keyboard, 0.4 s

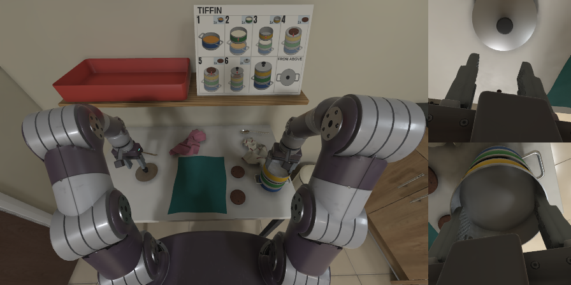R 269 566 370, 1 100 0, 98 -1 -21, 83. L -343 593 397, 0 100 -1, 100 0 0, 50. Base. Head 0 48. Camera 708, 0 74 67, 100 0 0

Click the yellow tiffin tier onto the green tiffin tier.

R> r5 j1 z8
